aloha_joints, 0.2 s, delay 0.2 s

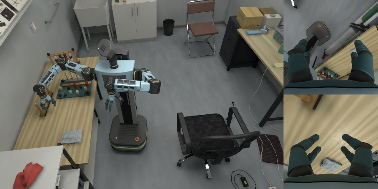R joints 80 120 -88 103 -86 82 24, 244 -605 934, 1 0 -100, -75 66 0, 55, tips 19 -36 131, 19 36 131, -19 36 131, -19 -35 130. L joints 114 27 -82 109 -63 99 50, 349 37 1126, -1 0 -100, 81 -59 0, 112, tips 19 66 131, 19 -66 131, -19 -66 131, -19 66 131. Torso joints 687. Base. Camera 1276 389 2262, -67 -10 -74, -9 99 -5
[1.991, 0.469, -1.436, 1.908, -1.099, 1.734, 0.876, 1.00, 0.019, 0.066, 0.131, 0.019, -0.066, 0.131, -0.019, -0.066, 0.131, -0.019, 0.066, 0.131, 1.400, 2.088, -1.539, 1.790, -1.508, 1.428, 0.425, 0.49, 0.019, -0.036, 0.131, 0.019, 0.036, 0.131, -0.019, 0.036, 0.131, -0.019, -0.035, 0.130, 0.687, 0.000, 0.000, 0.000]

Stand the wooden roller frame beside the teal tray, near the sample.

[1.989, 0.470, -1.438, 1.910, -1.101, 1.732, 0.876, 1.00, 0.019, 0.066, 0.131, 0.019, -0.066, 0.131, -0.019, -0.066, 0.131, -0.019, 0.066, 0.131, 1.422, 2.151, -1.540, 1.504, -1.484, 1.481, 0.406, 0.50, 0.019, -0.036, 0.131, 0.019, 0.036, 0.131, -0.019, 0.036, 0.131, -0.019, -0.036, 0.130, 0.688, 0.000, 0.000, 0.000]
